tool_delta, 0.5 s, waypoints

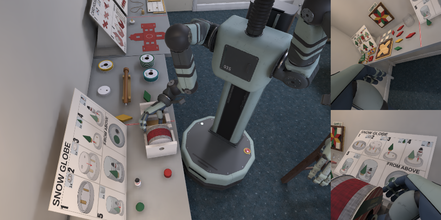R -56 763 526, -7 69 -72, -92 -32 -21, 47, tips 12 10 104, 18 69 106, 4 69 105, -10 69 102. L 404 549 267, 0 100 0, 63 0 78, 81, tips 13 10 103, 18 -89 104, 3 -89 105, -11 -90 102. Base. Camera 839, 0 77 63, 100 0 0

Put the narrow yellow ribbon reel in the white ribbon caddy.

R516546418519480483500t500500500i500500500m500500500r500500500 L500500500500500500500 B500500500
